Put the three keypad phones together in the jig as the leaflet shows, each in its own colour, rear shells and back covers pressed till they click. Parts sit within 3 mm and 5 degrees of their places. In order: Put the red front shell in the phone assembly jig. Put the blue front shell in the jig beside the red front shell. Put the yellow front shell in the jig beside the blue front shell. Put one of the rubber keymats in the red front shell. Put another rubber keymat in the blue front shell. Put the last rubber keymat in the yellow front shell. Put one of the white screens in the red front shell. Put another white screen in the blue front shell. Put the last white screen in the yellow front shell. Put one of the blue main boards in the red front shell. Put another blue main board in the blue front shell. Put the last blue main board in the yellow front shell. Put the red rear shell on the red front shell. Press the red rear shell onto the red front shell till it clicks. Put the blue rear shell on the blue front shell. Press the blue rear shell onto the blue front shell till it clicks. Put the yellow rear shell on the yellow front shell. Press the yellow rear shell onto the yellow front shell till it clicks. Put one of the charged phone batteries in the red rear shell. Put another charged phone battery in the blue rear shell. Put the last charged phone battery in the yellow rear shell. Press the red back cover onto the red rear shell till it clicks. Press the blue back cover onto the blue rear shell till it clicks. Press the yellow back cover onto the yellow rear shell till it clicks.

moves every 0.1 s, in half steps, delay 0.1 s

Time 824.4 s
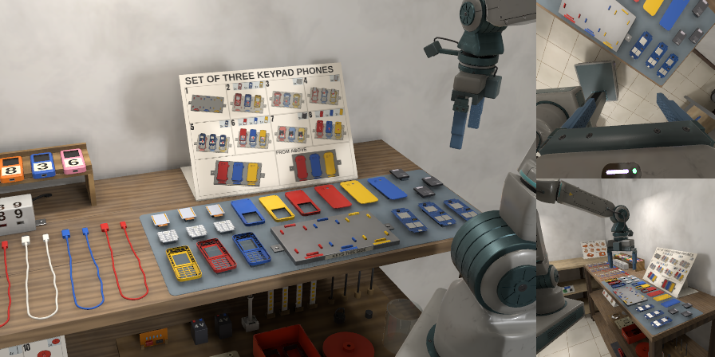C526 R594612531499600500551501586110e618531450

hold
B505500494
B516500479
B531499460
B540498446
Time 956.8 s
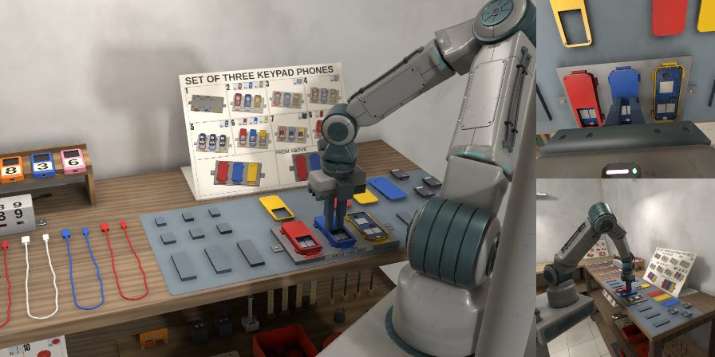C526 R536669542500600501593500537014e600556515

R502530500
R502530500
hold
hold
R500502500
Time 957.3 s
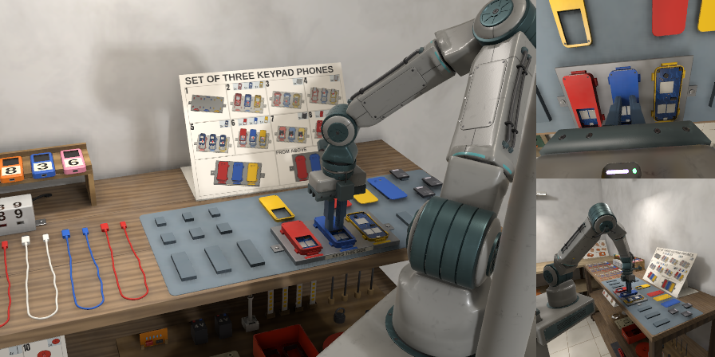C526 R536669542500600501593500537014e600556515

R498476502
R480464519
R461464535500500500540
R440482558500498500540
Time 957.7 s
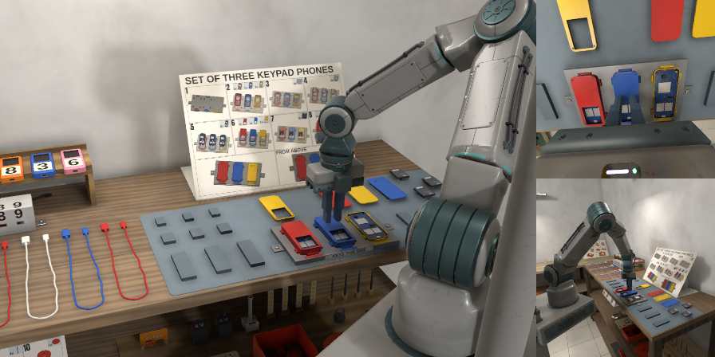C526 R534665544500600500593500537016e600555513

R428492570500498500525
R423500573
R423506575
R427512572
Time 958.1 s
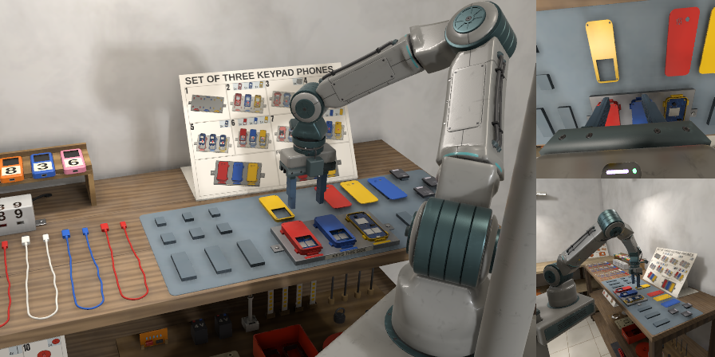C526 R520663558500600500593500538057e591561522

R435514563
R448514549
R463514536
R480512521
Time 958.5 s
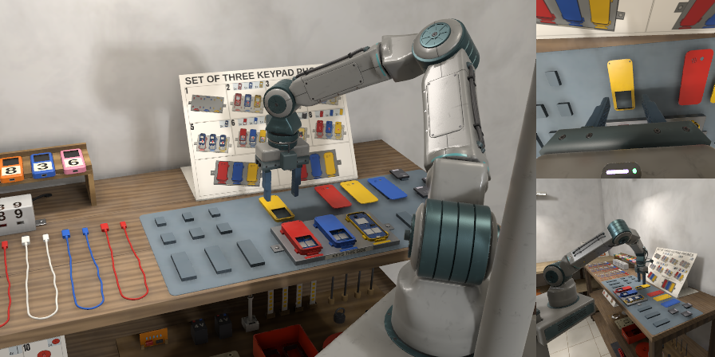C526 R508666568500600500593500538057e580571531

R492510509
R500506502
hold
hold
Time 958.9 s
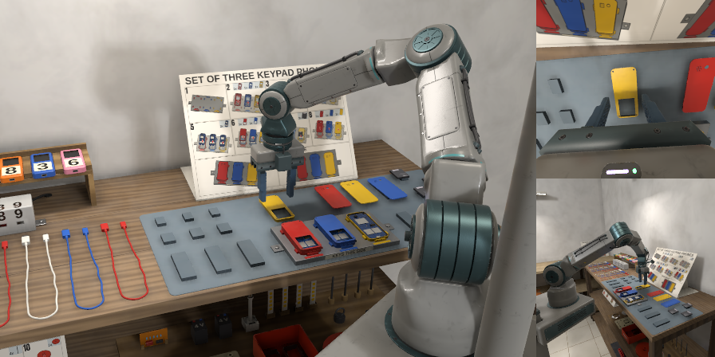C526 R506668571500600500593500538057e577573533

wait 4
R500520498500498498500
R500538498
R500542500
R500528502
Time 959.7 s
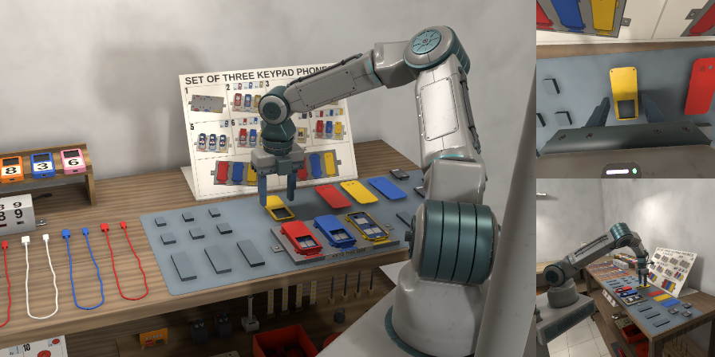C526 R506671571501600500592499539057e577575534

R500512500
hold
hold
R500500500500500500489
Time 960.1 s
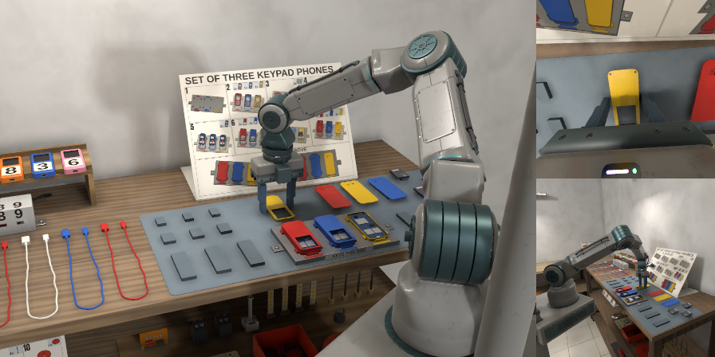C526 R506675571500600500592500539057e576577535

hold
hold
hold
R500484500
R502468498
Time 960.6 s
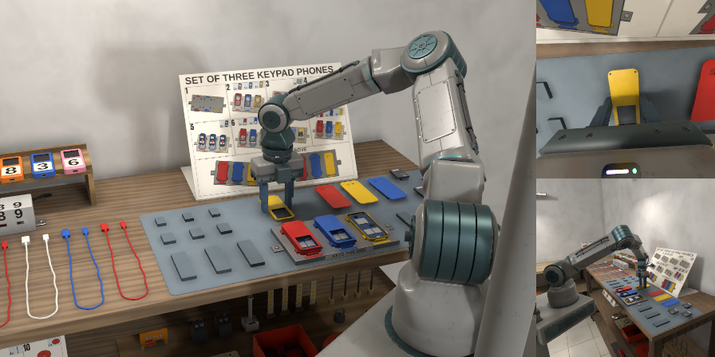C526 R506675571500600500592500539047e576577535

R518454491
R541452479
R569458468500502502500
R591470458
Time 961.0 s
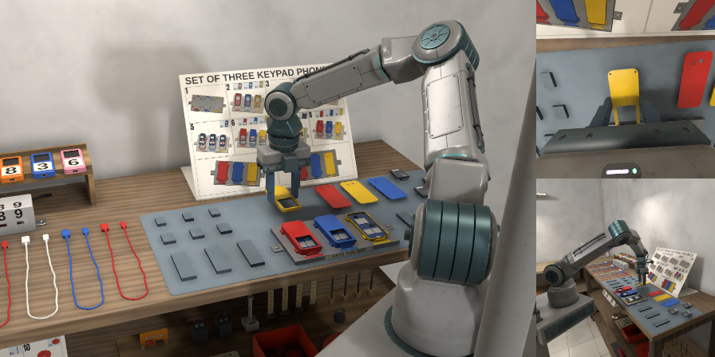C526 R511666569500600500592499538047e580571532

R602482454
R603492452
R603500450
R603506450
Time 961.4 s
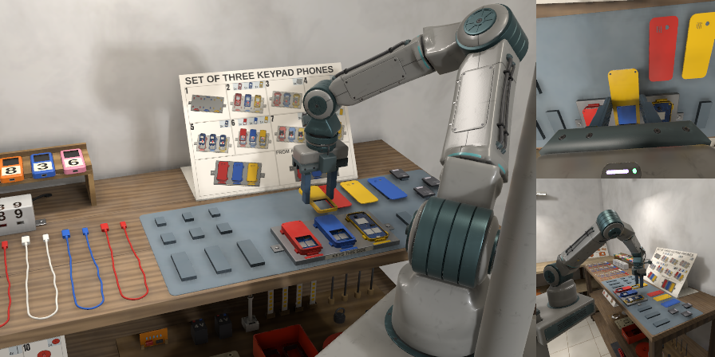C526 R531663560499600501593500538047e596562522

R596510455498502500500
R587514461
R569516468
R552516475
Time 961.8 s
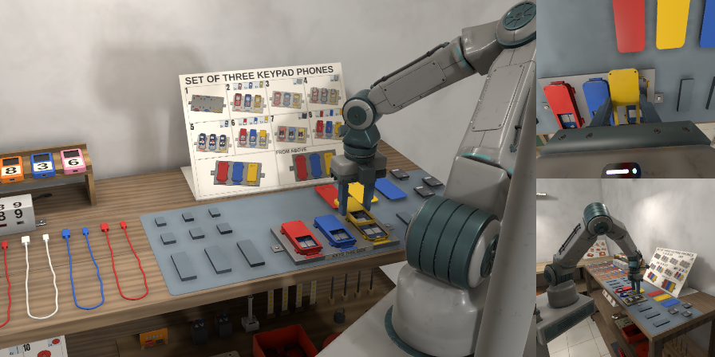C526 R550665551499600500593501537047e609557511

R527514487
R509510496
R500506500500500498500
hold
